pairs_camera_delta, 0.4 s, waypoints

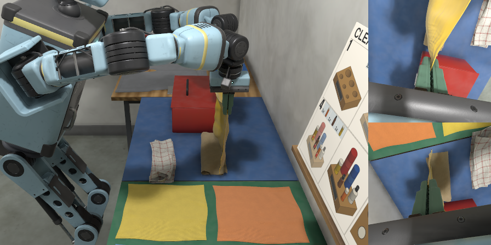R 131 -39 1113, 0 83 55, -100 1 0, 2. L 135 -145 1329, -1 90 43, -100 -2 2, 2. Base. Camera 769, 0 -87 -48

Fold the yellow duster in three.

R: position x=-26 y=+23 z=+12 grip=-2 | L: position x=-26 y=+21 z=+13 rotation rx=+0.0 ry=+0.1 rz=+0.1 grip=-2 | base forward=+0 left=+0 turn_left=+0.0
